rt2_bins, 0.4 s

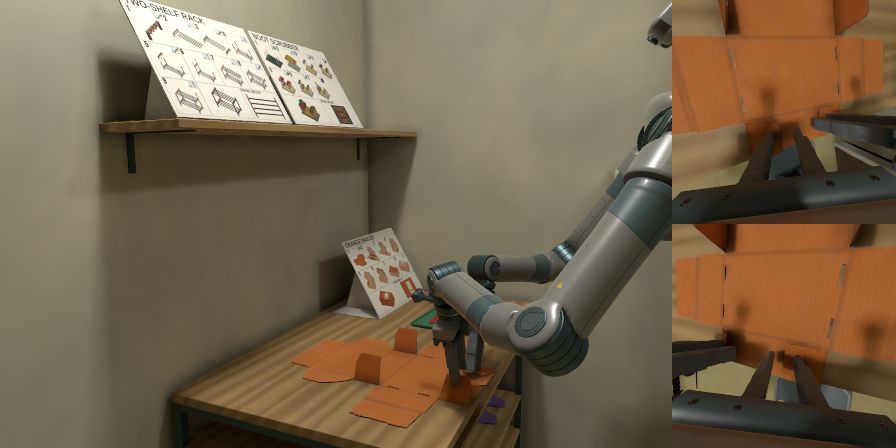R 494 10 848, 3 33 -94, -9 -94 -33, 35. L 506 120 876, -3 -32 -95, -8 -94 32, 36. Base. Camera 187 1375 1412, 45 -88 -13, -89 -45 -2

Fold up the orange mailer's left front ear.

0 128 128 128 128 128 128 183 128 124 110 126 128 128 184 128 128 128
